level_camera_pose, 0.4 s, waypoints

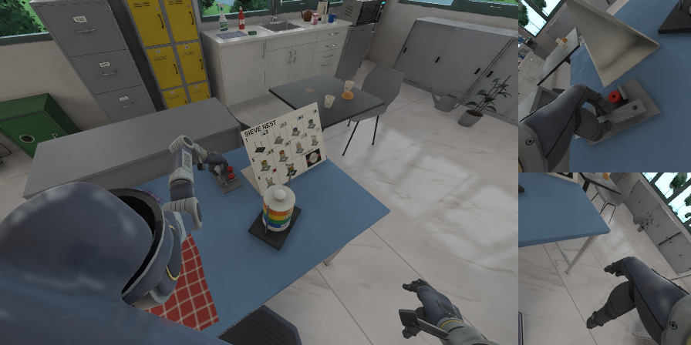R 391 608 65, 0 100 0, 50 0 87, 96, tips 15 -12 123, 21 102 125, 4 107 125, -12 107 122, -28 105 102. L -187 673 597, 0 100 0, -83 0 -55, 12, tips 13 -34 123, 23 -58 124, 7 -63 125, -10 -43 56, -22 -42 51. Base. Head 30 48. Camera 1511, 0 75 67, 100 0 0
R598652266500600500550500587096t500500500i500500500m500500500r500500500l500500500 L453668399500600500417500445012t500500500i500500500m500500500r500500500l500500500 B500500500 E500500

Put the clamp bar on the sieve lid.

R598652266499600500549500587096i500504498l500500499 L453667399500600500417500445000t506473488i498511496m499515493l501501501
